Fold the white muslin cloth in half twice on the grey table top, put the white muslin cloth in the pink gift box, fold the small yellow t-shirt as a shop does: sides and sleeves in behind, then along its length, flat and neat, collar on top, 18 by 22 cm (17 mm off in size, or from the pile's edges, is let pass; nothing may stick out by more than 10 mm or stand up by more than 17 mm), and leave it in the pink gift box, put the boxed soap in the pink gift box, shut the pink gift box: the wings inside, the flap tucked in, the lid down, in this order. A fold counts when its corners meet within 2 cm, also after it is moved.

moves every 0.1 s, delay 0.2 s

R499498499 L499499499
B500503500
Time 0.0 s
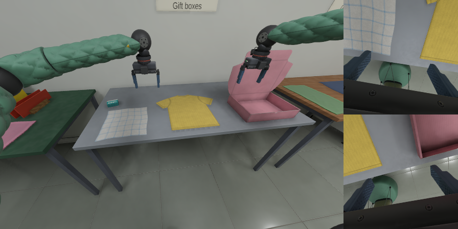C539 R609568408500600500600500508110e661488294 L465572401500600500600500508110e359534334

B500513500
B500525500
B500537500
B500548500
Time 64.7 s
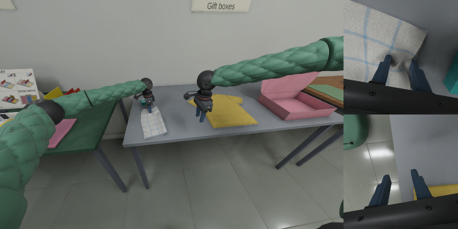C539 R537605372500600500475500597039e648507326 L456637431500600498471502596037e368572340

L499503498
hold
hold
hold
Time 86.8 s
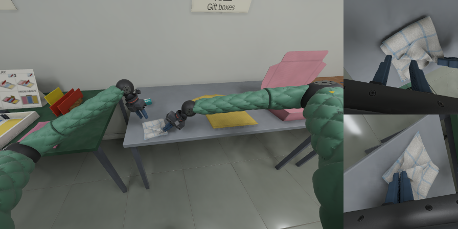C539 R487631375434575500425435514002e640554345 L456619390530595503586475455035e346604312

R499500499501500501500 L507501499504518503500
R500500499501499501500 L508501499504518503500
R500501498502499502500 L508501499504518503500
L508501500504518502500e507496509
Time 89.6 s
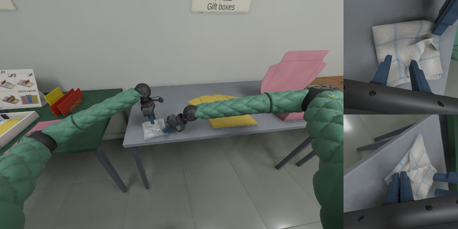C539 R486634374429570503430429508002e642557343 L469627390518598499492500400035e357601324

L500507499
L500509500
L500510500
L500510499
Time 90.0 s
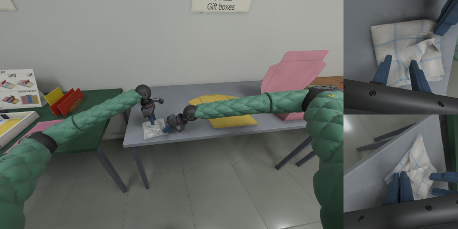C539 R486634374429570503430429508002e642557343 L469630390517598499492500400035e357602323

L500509499
L499509499
L499507499
L500504499
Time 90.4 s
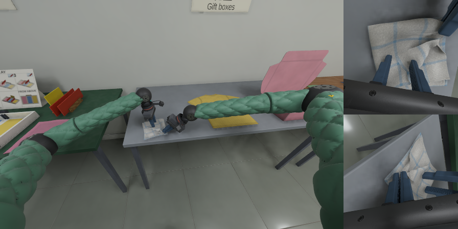C539 R486634374429570503430429508002e642557343 L470634390518598499492500400035e357604323

L500501500
hold
hold
hold
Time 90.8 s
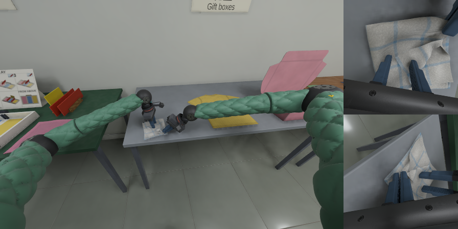C539 R486634374429570503430429508002e642557343 L469636391518598499492500400035e357605322

L500498497500500500493
L500498495500500500490
L499498494500500500490
L499499495501500500490
L499499495
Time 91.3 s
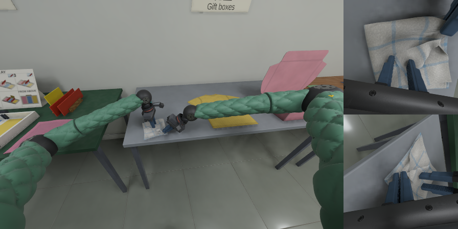C539 R486634374429570503430429508002e642557343 L469636389517598499492500400022e356605322

L500498495500500500493
L500498495
L500498495500500500494
L499498495
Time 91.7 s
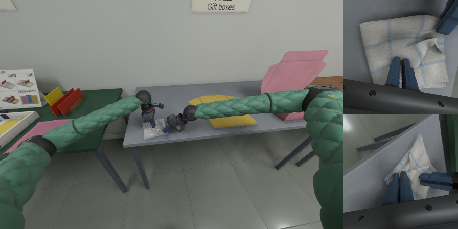C539 R486634374429570503430429508002e642557343 L469636388517598499492500400006e356605321

L499498496
hold
hold
hold
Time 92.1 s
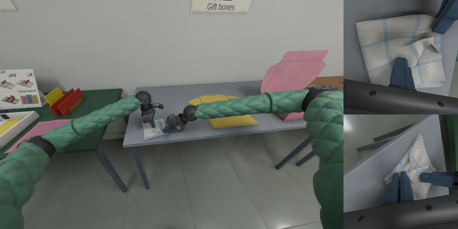C539 R486634374429570503430429508002e642557343 L469636387517598499492501400000e355605320

L499496496502501500500
L498492494504502499500
L498490493505503499500
L498491493505503499500
L498491493505503500500
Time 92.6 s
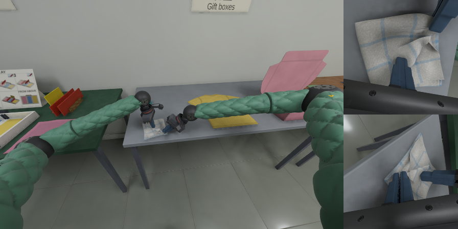C539 R486634374429570503430429508002e642557343 L469635385518598501491503400000e354605319

L498492494505503500500
L499494496
L500497498
hold
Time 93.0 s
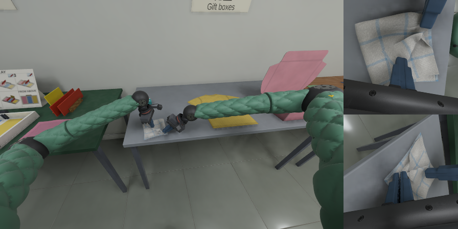C539 R486634374429570503430429508002e642557343 L468632383519598508487510401000e351604318

hold
L501499502499500501510
L501500505498499502516
L502502507495499504500
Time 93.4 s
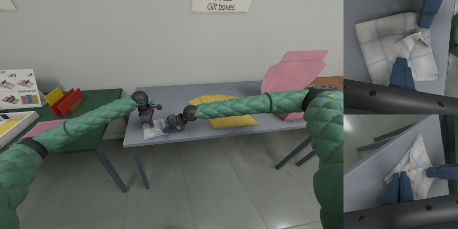C539 R486634374429570503430429508002e642557343 L468631383518598508486511402000e351603318

L502504507494499505508
L502506505495500505500
L501508502496500504500
L500507500
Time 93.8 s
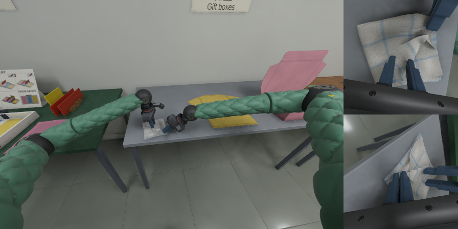C539 R486634374429570503430429508002e642557343 L469633386512599501487503401022e356603322

L500505499
hold
L499500499
hold
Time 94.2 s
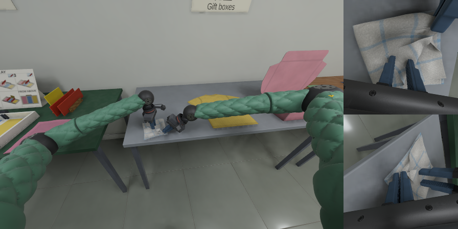C539 R486634374429570503430429508002e642557343 L469636386510599499487500401022e357603323

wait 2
L500499499
L500500499
L500501499
L500501499
hold
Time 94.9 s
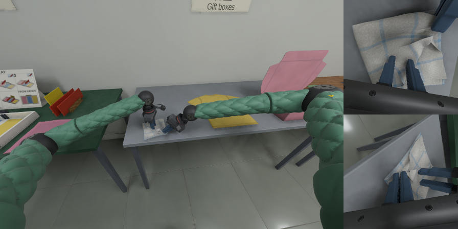C539 R486634374429570503430429508002e642557343 L469636386510599499487500401022e357604323

L500500499
L500501499
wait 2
L500500499500500500494
L500500497
L499501496500500500490
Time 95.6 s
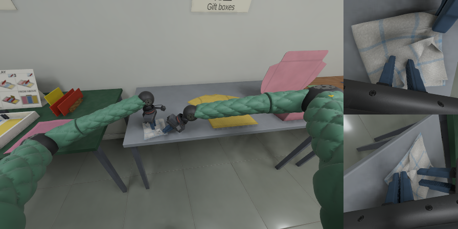C539 R486634374429570503430429508002e642558343 L469637387510599499487500401022e357604323

L499500495
L499500495500500499495
L499501495
L499501496500500500495
